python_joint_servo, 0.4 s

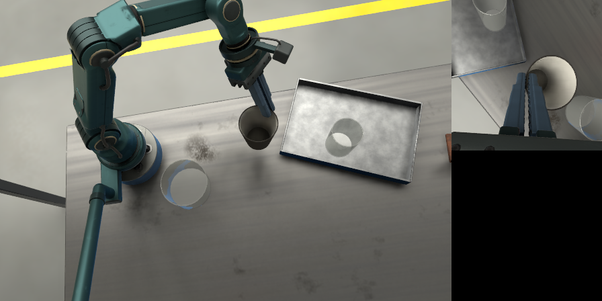R joints -24 20 91 -29 68 -106, 341 -1 1035, 24 -38 -89, -66 -74 13, 4. Camera 283 -277 1678, -6 30 -95, 99 -13 -10
arm.servo_j([-0.415, 0.349, 1.580, -0.501, 1.182, -1.844])
arm.gripper.move(0.004)

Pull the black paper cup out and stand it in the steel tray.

arm.servo_j([-0.421, 0.606, 1.219, -0.447, 1.112, -2.228])
arm.gripper.move(0.006)
